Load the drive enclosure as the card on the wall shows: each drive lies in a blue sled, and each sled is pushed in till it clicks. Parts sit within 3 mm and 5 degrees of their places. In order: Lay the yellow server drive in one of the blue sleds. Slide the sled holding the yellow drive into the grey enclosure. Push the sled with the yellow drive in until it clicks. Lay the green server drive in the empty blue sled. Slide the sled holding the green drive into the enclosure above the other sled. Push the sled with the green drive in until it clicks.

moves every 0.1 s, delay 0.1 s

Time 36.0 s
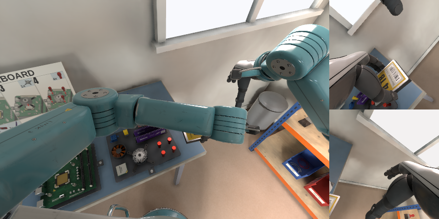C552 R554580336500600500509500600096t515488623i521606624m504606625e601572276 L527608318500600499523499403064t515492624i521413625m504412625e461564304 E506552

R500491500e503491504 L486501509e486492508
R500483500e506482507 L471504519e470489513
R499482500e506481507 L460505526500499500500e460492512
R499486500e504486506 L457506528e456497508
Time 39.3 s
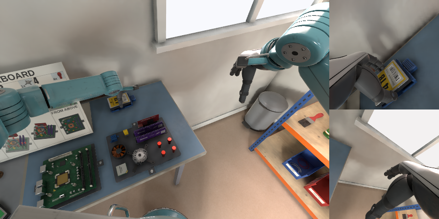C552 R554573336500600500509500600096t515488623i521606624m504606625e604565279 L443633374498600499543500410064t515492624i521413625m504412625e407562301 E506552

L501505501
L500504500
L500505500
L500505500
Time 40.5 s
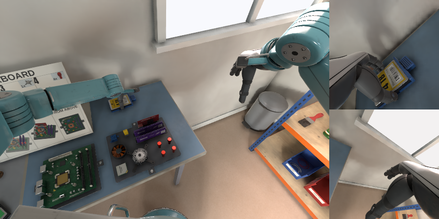C552 R554573336500600500509500600096t515488623i521606624m504606625e604565279 L443636375498600499543500410065t515493624i521412625m504412626e408564301 E506552

Lt500501500i500498500m500498500
Lt500502500i500497500m500497500
Lt500509500i500492500m500492500
Lt500508500i500493500m500493500
Lt500505500i500497500m500497500
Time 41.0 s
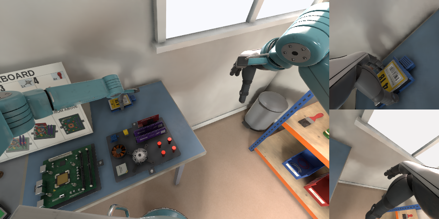C552 R554573336500600500509500600096t515488623i521606624m504606625e604565279 L443637374498600499543500410075t515497624i521407626m504407626e408564300 E506552

Lt501500500i500502500m500501500
L501494501t500493500i500505500m500505500
L503484502t500488500i500510500m500510500
L511482508t500496500i500502500m500501499
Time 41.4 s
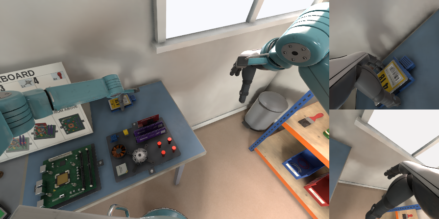C552 R554573336500600500509500600096t515488623i521606624m504606625e604564279 L443635375498600499543500410076t515499624i521407626m504407626e408563301 E506552

L524490518501500499500t501484500i500511500m500506499
L531498522501500498500t500497500i500503500m500504500
L528501519i500504500
L517500512501499499500t500495499i500504499m500503500
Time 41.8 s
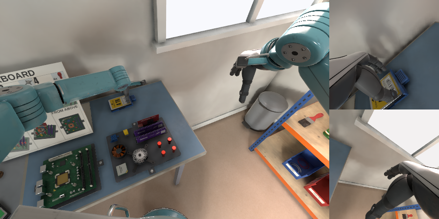C552 R554573336500600500509500600096t515488623i521606624m504606625e603564279 L453631382499600499543500410058t515488625i521416626m504413625e420563305 E506552

L507500506t500502500i500500499
Li500499500
L500500500
hold
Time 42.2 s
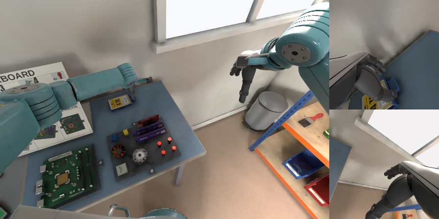C552 R554573336500600500509500600096t515488623i521606624m504606625e604564279 L456631384500600500544500410059t515490624i521416625m504415625e423563306 E506552

L500503499500501500500
L500509500e503500501
L499512500t500495500i500505500m500505500
L499511500
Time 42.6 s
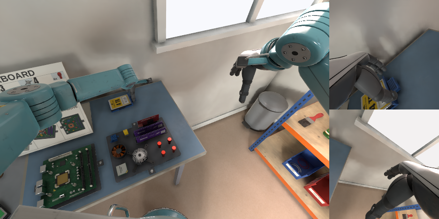C552 R554573336500600500509500600096t515488623i521606624m504606625e604565279 L456634384500600500543500410060t515490625i521416625m504416625e424563306 E506552

L499509499i500505500m500505500
Lt500501500i500505500m500505500
Li500505500m500499500
Li500505500m500499500
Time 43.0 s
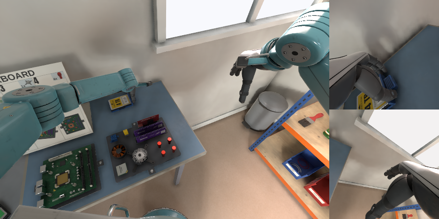C552 R554573336500600500509500600096t515488623i521606624m504606625e604565279 L456636384500600500543500410052t515488625i521423625m504420625e424564306 E506552

Li500505500
Li500505500
Li500505500
Li500505500
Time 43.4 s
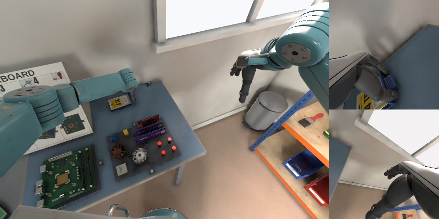C552 R554573336500600500509500600096t515488623i521606624m504606625e604565279 L456636384500600500543500410050t515489625i521428625m504419625e424564306 E506552

Li500505500
Li500505500
Li500505500
Li500506500
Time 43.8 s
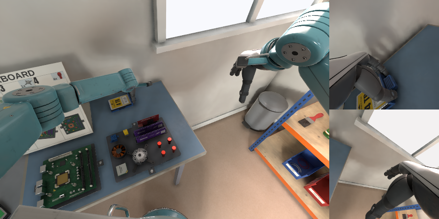C552 R554573336500600500509500600096t515488623i521606624m504606625e604565279 L456636384500600500543500410046t515489625i521435626m504419625e424564306 E506552

Li500506500
Li500506500
Li500506500
Lt500491499i500505498m500502500
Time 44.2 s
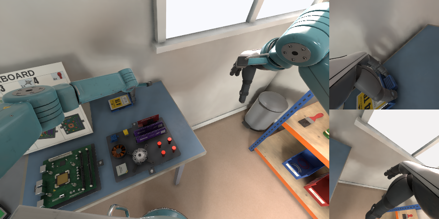C552 R554573336500600500509500600096t515488623i521606624m504606625e604565279 L456636384500600500543500410044t515489625i521441626m504419625e424564306 E506552

Lt501474496i499514494m500508499
Lt503460489i498522488m500513497
Lt504458487i498525486m500513496
Lt504457486i497528486m500515496
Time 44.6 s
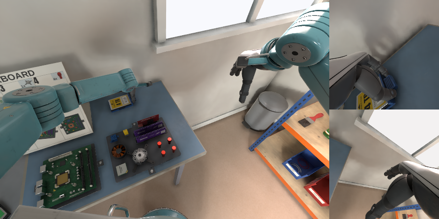C552 R554573336500600500509500600096t515488623i521606624m504606625e604565279 L456637384500600500543500410038t515485624i522443625m504421625e424564306 E506552

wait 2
Lm500515496
L501497500498500504500
L502491501496500509500
L502481500495501511500
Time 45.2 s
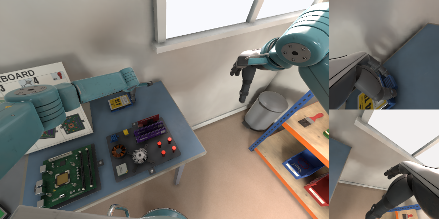C552 R554573336500600500509500600096t515488623i521606624m504606625e604564279 L456636384496600498543500410038t515485624i522443626m504421625e425564306 E506552

L501470498496500508500
L500460492498500505500
L499451486
L498449479e470476501
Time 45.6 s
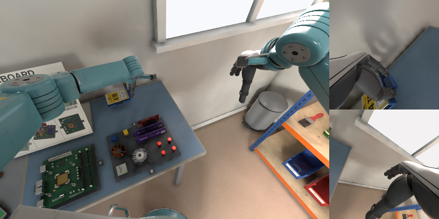C552 R554573336500600500509500600096t515488623i521606624m504606625e604564279 L456622381486599494543501410038t516485625i522443626m504422625e426559308 E506552

L497451473e469476498
L497453469e472479496
L497453468e476480495
L497455467e479481495
